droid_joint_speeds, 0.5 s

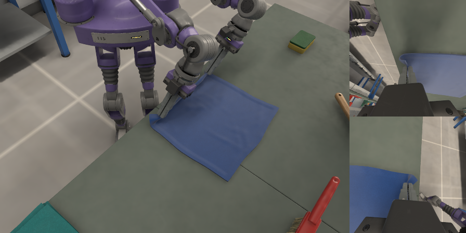R joints -39 53 108 -29 96 81, 541 147 903, 15 -44 -89, -69 -69 22, 2. L joints 37 19 138 34 94 101, 370 317 903, 22 -49 -85, 69 69 -22, 3. Torso joints 327. Camera 1088 129 1607, -60 6 -80, 8 100 1

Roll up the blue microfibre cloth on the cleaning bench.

[-0.01, 0.21, -0.10, 0.00, 0.01, 0.01, 0.81, 0.01, 0.18, 0.03, 0.00, 0.02, 0.00, 0.78, 0.000]
